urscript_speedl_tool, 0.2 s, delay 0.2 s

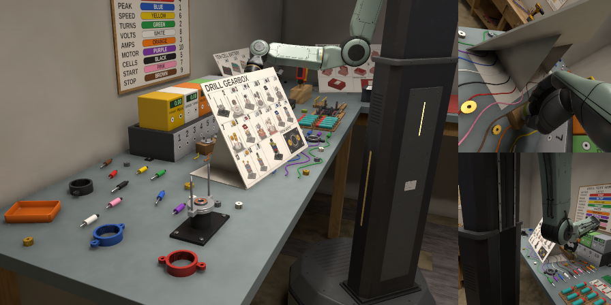R 66 370 1392, -18 98 3, -20 -1 -98, 29, tips 20 31 148, 31 79 150, 8 79 149, -14 51 67. Base. Camera 443, 0 34 94, 100 -1 0

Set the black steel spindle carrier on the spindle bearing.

speedl(in_tool([-0.001, -0.002, 0.001, 0.00, 0.00, 0.00]), a=5)
rq_move(218)
set_thumb([-0.009, -0.094, 0.025])
set_index([0.007, 0.053, 0.017])
set_middle([0.001, 0.045, 0.016])
set_ring([0.000, 0.000, 0.000])
set_base([0.000, 0.000, 0.00])
